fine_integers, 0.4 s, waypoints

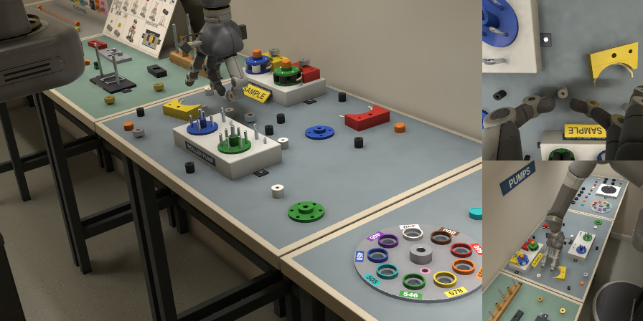R 549 171 53, 0 0 -100, 3 100 0, 24, tips 0 -25 158, 30 124 158, 0 22 160, -30 124 157. Base. Camera -175 -1113 602, 45 78 -44, 84 -54 -10
54875,17100,5324,-498,-31374,9,2380,0,-2490,15791,3034,12391,15777,0,2220,16015,-3034,12419,15713,0,0,0

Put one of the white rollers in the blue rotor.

55053,17208,4926,-494,-31386,0,2401,0,-2431,15754,3034,12533,15709,0,2252,16030,-3034,12453,15683,3,0,-5
